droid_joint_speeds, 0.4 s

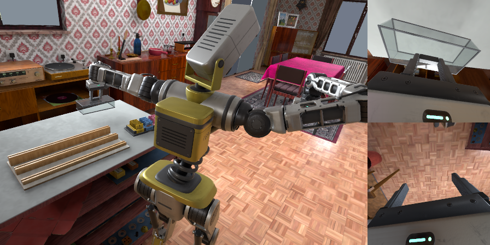R joints -12 115 19 116 -65 85 -149, 350 -355 271, 0 0 -100, 0 100 0, 110. L joints 59 92 -73 48 93 -67 31, 264 787 120, 7 25 -97, -96 29 0, 48. Torso joints 415. Base. Camera -694 -304 684, 81 39 -44, 48 -87 10

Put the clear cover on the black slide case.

[0.01, 0.01, 0.01, -0.01, 0.01, 0.01, 0.00, 0.00, 0.04, 0.45, 0.04, 1.26, -0.24, -0.13, 0.86, 0.66, -0.006, 0.000, 0.000, 0.000]
